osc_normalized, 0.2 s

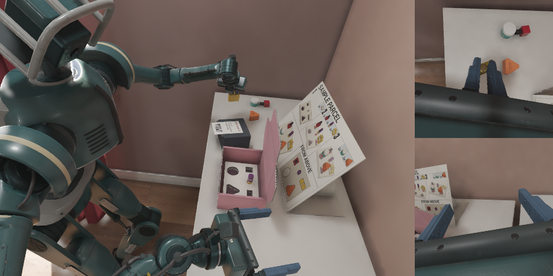R 556 -250 268, 92 34 -17, 35 -94 0, 110. L 471 509 146, 17 62 -77, 96 -27 0, 12. Base. Camera 423 -553 764, -4 76 -65, 99 9 5

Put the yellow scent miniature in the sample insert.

[0.000, 0.000, 0.000, 0.000, 0.000, 0.000, -1.00, 0.006, -0.026, 0.000, 0.000, 0.002, -0.027, 0.88, 0.000, 0.000, 0.000]
